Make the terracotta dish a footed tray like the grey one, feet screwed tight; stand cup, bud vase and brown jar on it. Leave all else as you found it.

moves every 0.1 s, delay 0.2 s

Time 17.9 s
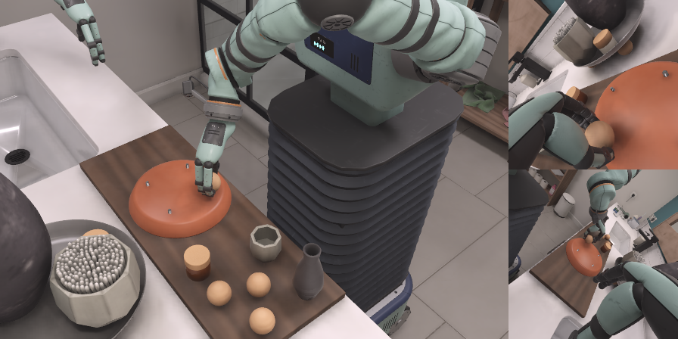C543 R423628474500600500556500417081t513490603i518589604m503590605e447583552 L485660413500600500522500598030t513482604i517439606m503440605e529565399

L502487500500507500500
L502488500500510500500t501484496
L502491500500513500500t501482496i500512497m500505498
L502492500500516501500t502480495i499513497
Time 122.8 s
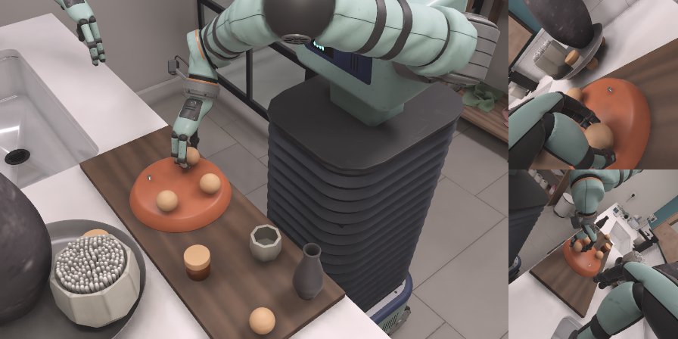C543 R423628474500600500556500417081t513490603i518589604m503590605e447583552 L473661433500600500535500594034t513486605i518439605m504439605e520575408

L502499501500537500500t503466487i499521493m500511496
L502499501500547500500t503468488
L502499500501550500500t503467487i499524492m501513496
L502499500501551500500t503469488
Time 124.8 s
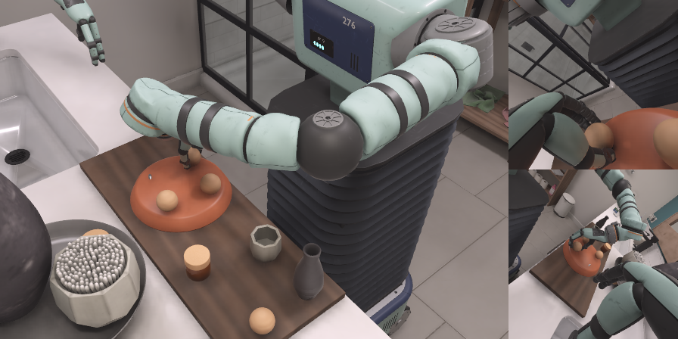C543 R423628474500600500556500417081t513490603i518589604m503590605e448582552 L474662433500600500466500406034t513485605i518438605m503439605e529610381

L501498500500460500500t500505500i500494500m500494500
L501498500500451500500t500508500i500493500m500493500
L501499500500448500500t500506500
L501498501500448501500t500502500
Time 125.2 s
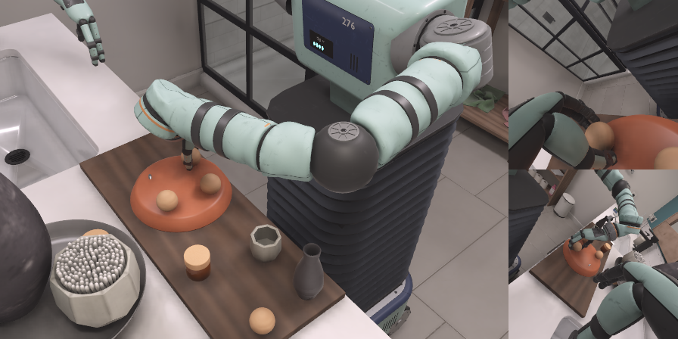C543 R423628473500600500556500417081t513490603i518589604m503590605e447583552 L474662433500600499516499401044t513490605i518432605m503433605e537610373

L501498501500450501500
L501498501501453500500
L501498501501455500500e495474508
L501499501500454500500
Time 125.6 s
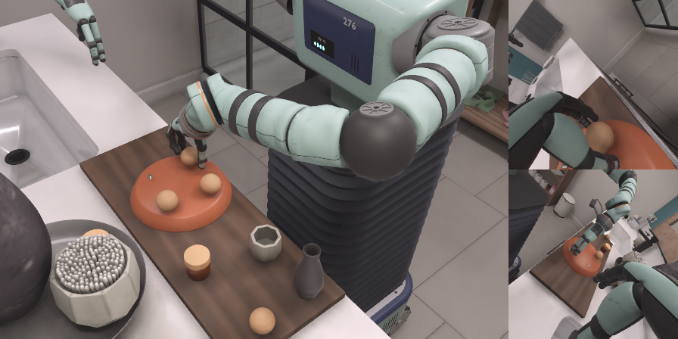C543 R423628474500600500556500417081t513490603i518589604m503590605e447583552 L474662433501600499580499440049t513492605i518430605m503430605e542596370

L500498500500450501500
L499498499500446502500
L499497499500446501500e470486533
L500498500499446500500
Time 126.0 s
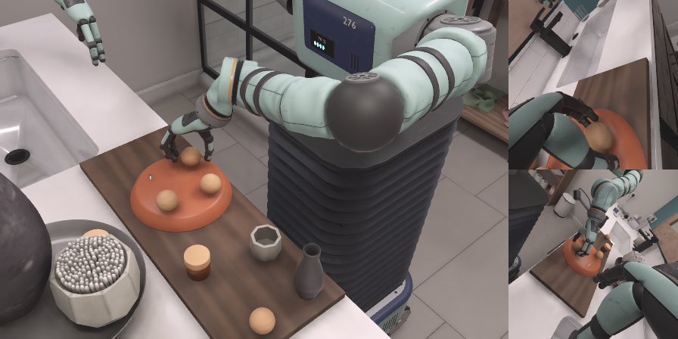C543 R423628473500600500556500417081t513490603i518589604m503590605e447582552 L474662433500600501599500510049t513492605i518430605m503430605e535591376

L500498499499446500500
L501497499499447500500t500497500i500502500m500501500
Re499500498 L502498499499450500500t500488499i499508500m500504500e480477553
L502498499499463500500t500497500i500502500m500501500e487477548
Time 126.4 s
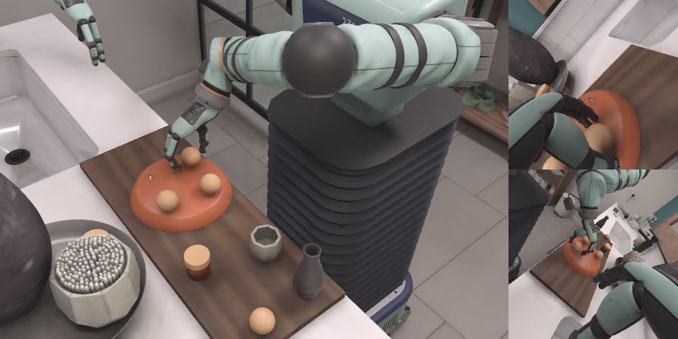C543 R423628474500600500556500417081t513490603i518589604m503590605e447583552 L473662433500600501553500585047t513490605i518431605m503431605e523582396

L502497500499482500500t500488498i500508499m500505499
Lt500504500i500498500m501500500
hold
L501499499t500507500
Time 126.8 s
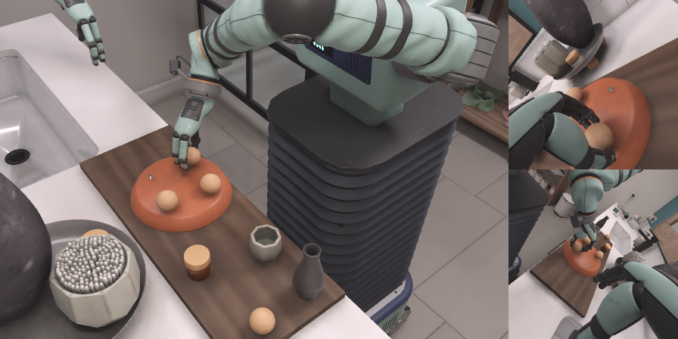C543 R423628474500600500556500417081t513490603i518589604m503590605e447583552 L474661433499600500531501595036t513484604i518436605m503434605e520575408

Lt500501500i500505500m500505500
L502499500i500505500m499505500
Lt500499500i500505500m499505500
Li500505500m500505500
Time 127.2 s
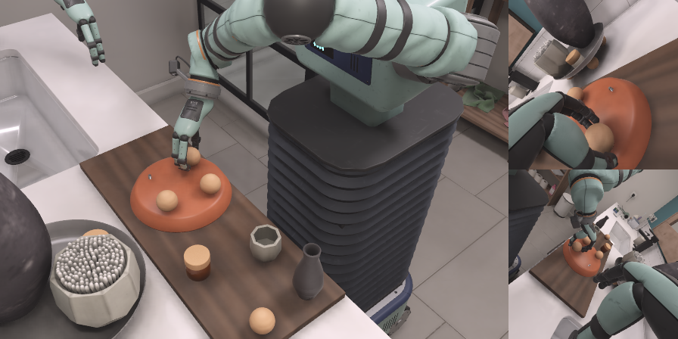C543 R423628474500600500556500417081t513490603i518589604m503590605e447583552 L474662433499600500531501595040t513489604i518437605m504436605e520575408

Lt500498500i500501500m501500500
Lt500490499i500505499m500502499
L501499500500507500500t501478496i500512497m500505498
L501499500500518500500t503469490i499520494m500509497
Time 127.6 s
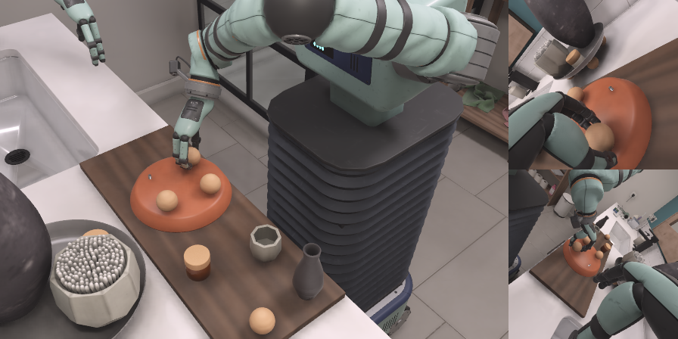C543 R423628473500600500556500417081t513490603i518589604m503590605e447583552 L474662432500600500531501595034t513486604i518439605m504439605e520575408

L502499500500531500500t503468489i499521493m500510497
L502499500500542500500t503468488i499523492m501512496
L502499500501549500500i499524492
L502499500501551500500t502469489i499523492m501512497
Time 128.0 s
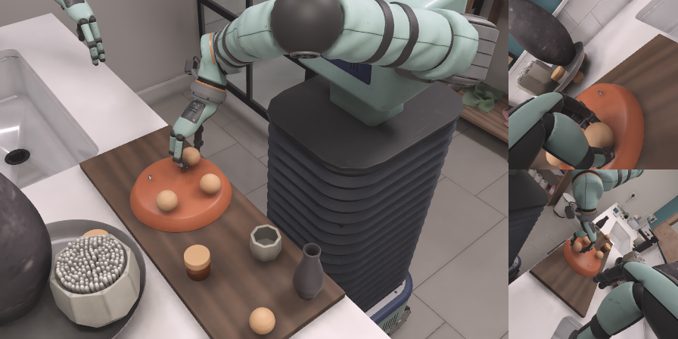C543 R423628474500600500556500417081t513490603i518589604m503590605e447583552 L473662433500600499569501572029t513482604i518441605m503440604e524578396

L502499500500551500500t502472490i499520493m500510497
L503499500500551500500t501475492i499518495m500509498
L503499500500551500500t500479494i499515496m501507498e525509474
L503500500500548499500t500482496i499513497
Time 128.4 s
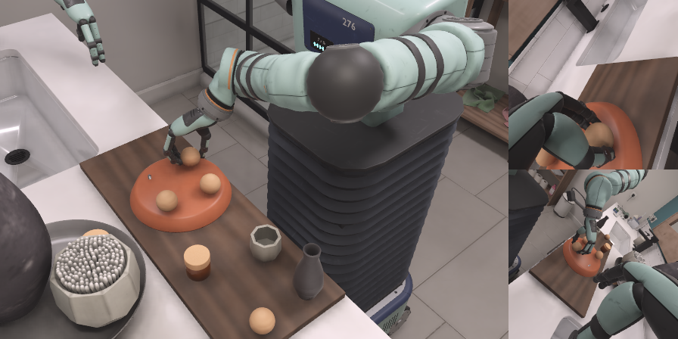C543 R423628474500600500556500417081t513490603i518589604m503590605e447583552 L474662433500600499600500494029t514483604i518441605m503441605e536588377

L503500500501545499500t499486497i499511498m501506499
L502499499501541500500t500487497e506507493
L501499499501538501500m500505498e504531489
L502500499500541500500t500486497
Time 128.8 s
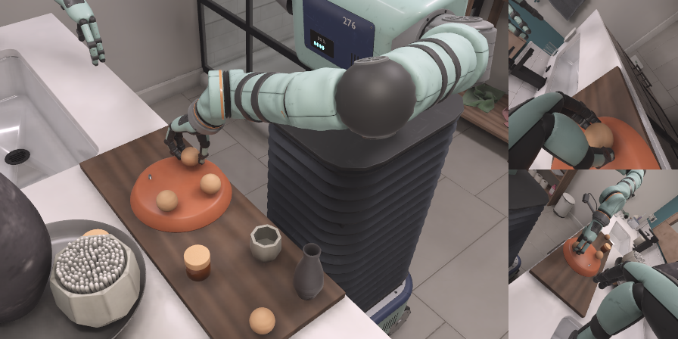C543 R423628474500600500556500417081t513490603i518589604m503590605e447583552 L474662433500600499575499434031t513484604i518441606m503441605e541588372

L502500499500547499500t499483496i500512496m500505498
L502499499501551499500t500479495i500515496m501507499
L502499499501552499500t500476493i499516495m501508498
L502499500501546500500t500488498i499508498m500504499
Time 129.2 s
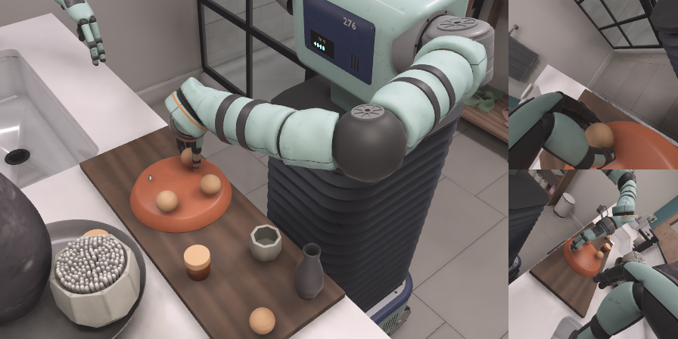C543 R423628473500600500556500417081t513490603i518589604m503590605e447583552 L475662433500600499513499401030t513483604i519441605m503441605e538605372

L501499500501537500500t500501500i499500500m500500499
L501499500500524500500t500501500i500499500m500499500
L501499500499511500500t500502500i500499500m500498500e492506510
L501498500499492500500t500502500i500498500m500498500
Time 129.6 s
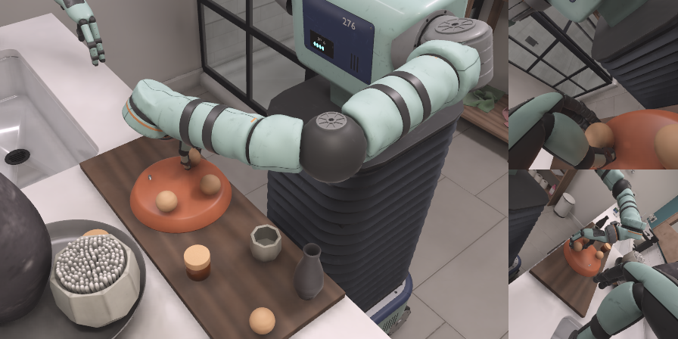C543 R423628474500600500556500417081t513490603i518589604m503590605e447583552 L474662432499600500466500406033t514485604i518439605m503439605e530610380

L501498501500470500500t500503500i500498500m500497500
L502498500500456500500t499507500i500490500m500492500
L502499500500449500500t499506500i500492500
L501499501500448501500t499503500
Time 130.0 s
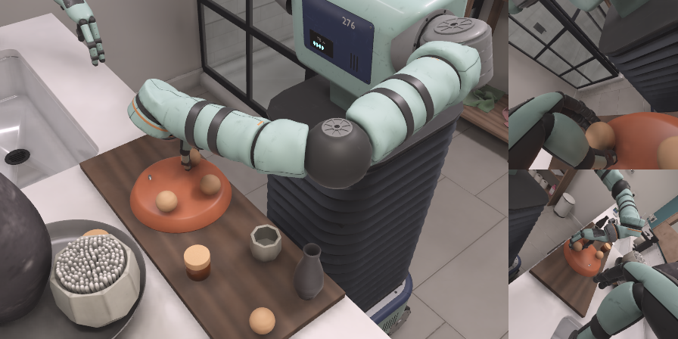C543 R423628473500600500556500417081t513490603i518589604m503590605e447582552 L474662432500600499514499401044t513490605i518433606m503434605e536610374

L501498501501449501500
L501498501501451501500m501499500
L501498501501454500500
L501498501501455500500e493479509
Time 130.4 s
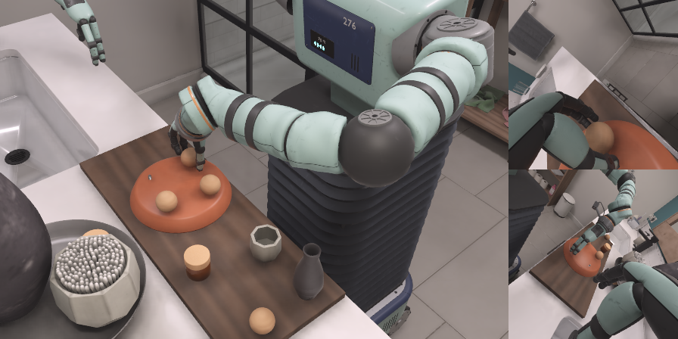C543 R423628474500600500556500417081t513490603i518589604m503590605e447583552 L474662433500600499573499432049t513492604i518430606m503431605e542597369

L500498500500452501500
L500497500500448501500
L499497500500446501500
L499498499500446501500e468484538
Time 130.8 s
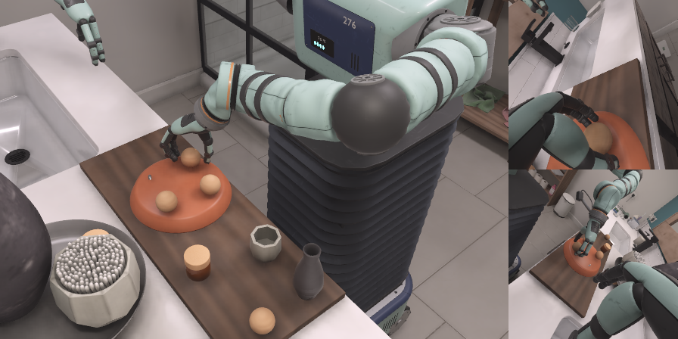C543 R423628474500600500556500417081t513490603i518589604m503590605e447582552 L474662433501600500600499498049t513492604i518430606m504430605e537591375

L500498499499446501500
L501498499499446500500t500497500i500502500m500502500
L501498499499449500500t500496500m500501500
L502498499499454499500t500487499i500508499m500504500e483477551
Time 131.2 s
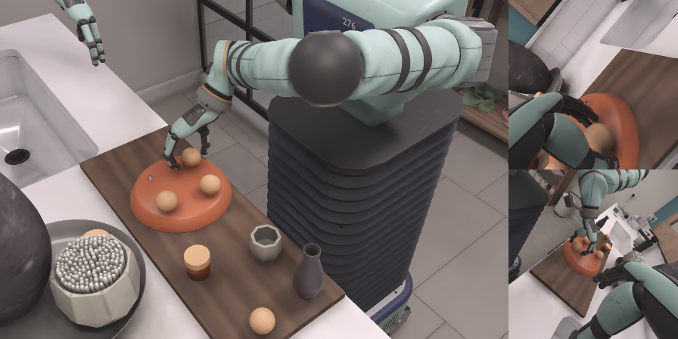C543 R423628474500600500556500417081t513490603i518589604m503590605e447583552 L473662433499600501563500578047t513491604i518431606m504431605e524583392

L502497500499470499500t500498500i500501500m499500500e490481540
Lt500502500m499500500
L502499499500498500500t500505500
Li500499500
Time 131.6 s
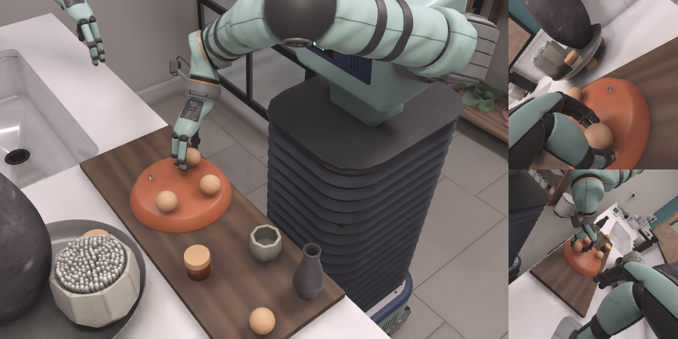C543 R423628474500600500556500417081t513490603i518589604m503590605e447583552 L473662433500600500531500595042t513487604i518433605m503432605e520575407

hold
L501498501t500497500i500502500m501502500
Lt500495500i500505500m501507500
L502498500t500495500i500505500m500505500
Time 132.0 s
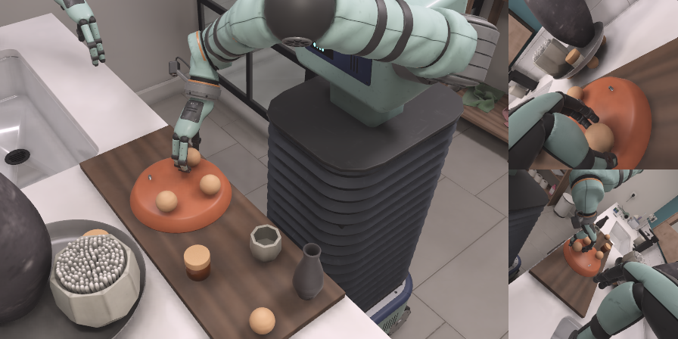C543 R423628474500600500556500417081t513490603i518589604m503590605e447583552 L473662432500600500531500595042t513488604i518433605m503433605e520575407

Lt500495500i500505500m500505500
Lt500496500i500506500m500505500
Lt500501500i500501500m500499500
L502499500500501500500t501489498i499507498m500503499
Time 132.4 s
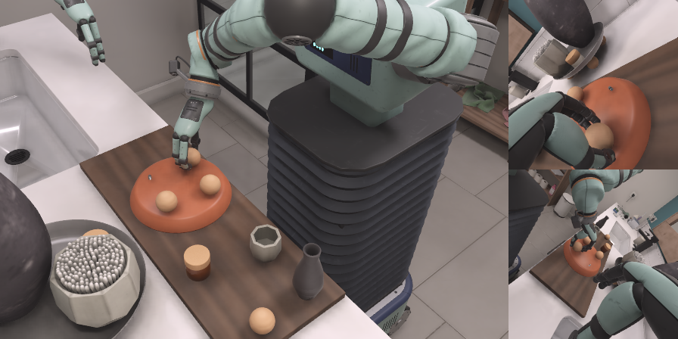C543 R423628474500600500556500417081t513490603i518589604m503590605e447583552 L474661432500600500531500595033t513484605i518439606m504438605e520575407

L501499501500511500500t502475493i499515496m500507498
L501499501500523500500t502473491i499516495m500509497
L502499500500536500500t501478494i500514496m500507498
L502499500500546500500t501475492i500517495m501510497
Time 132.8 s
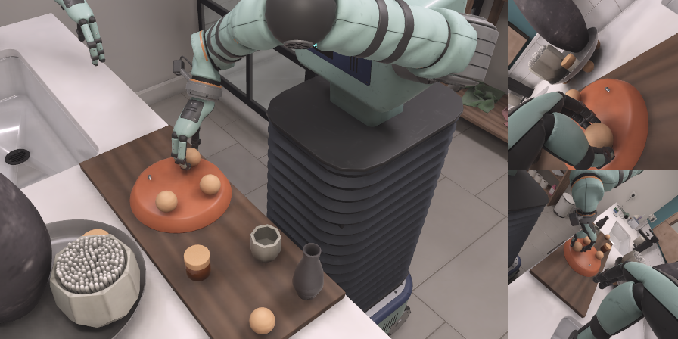C543 R423628474500600500556500417081t513490603i518589604m503590605e447583552 L473662433500600500554500584030t514481604i517440605m503439605e521576403

L502499500500550500500t502472491i500519494m501511497
L502499500501551500500t502471490i499520494
L502499501501552500500m500511497
L502499501500551500500t501473491i499517495m500510497e527515468
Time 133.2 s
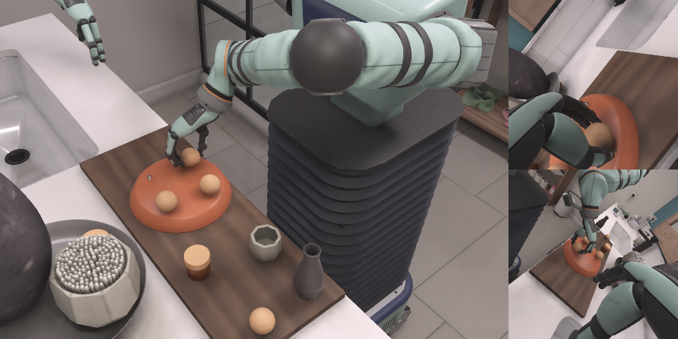C543 R423628473500600500556500417081t513490603i518589604m503590605e447583552 L474662433501600500594500534029t513482604i519441605m504439605e531585383

L502499500500549500500t501474492i499516496
L503499500501547500500t501476493i499515496m500508498
L502499500501544500500t501478494i499513497
L501499500501541501500t501480495i499513497m501508498e504515493
